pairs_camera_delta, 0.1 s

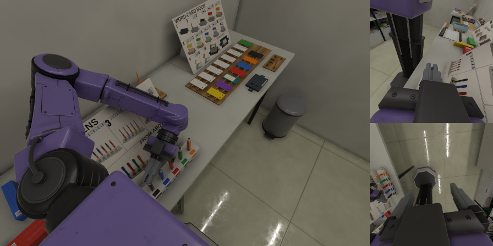R 346 84 257, 0 59 81, 81 48 -34, 94. L -112 169 535, -40 89 -21, -90 -35 26, 4. Base. Head 36 54. Camera 673, 0 -59 -81

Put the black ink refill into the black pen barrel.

R: position x=+0 y=+0 z=+0 | L: position x=+0 y=+0 z=+0 grip=+18 | base forward=+0 left=+0 turn_left=+0.0 | head pan=-0.2 tilt=-0.1
